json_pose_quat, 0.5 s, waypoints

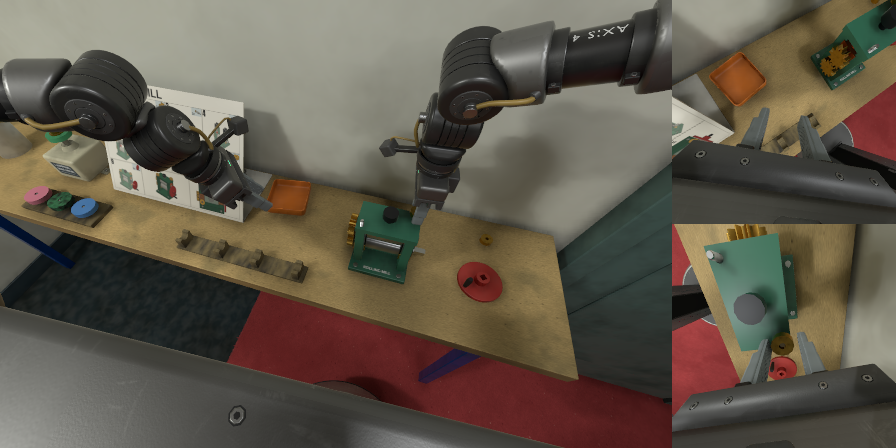R 514 -72 1027, 0 0 -100, 100 2 0, 37. L 465 247 1046, 33 -39 -86, -76 -65 0, 41. Base. Head 12 54. Camera 122 16 1484, 57 12 -81, 21 -98 0
{"right": {"position": [0.514, -0.072, 1.027], "rotation": [0.001, -0.700, -0.715, 0.000], "gripper": 0.037}, "left": {"position": [0.465, 0.247, 1.046], "rotation": [0.111, 0.877, -0.401, 0.239], "gripper": 0.041}, "base": [0.000, 0.000, 0.000], "head": [0.215, 0.946]}

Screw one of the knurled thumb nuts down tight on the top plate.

{"right": {"position": [0.514, -0.071, 1.028], "rotation": [0.001, -0.200, -0.980, 0.001]}, "left": {"rotation": [0.108, 0.879, -0.402, 0.234]}}
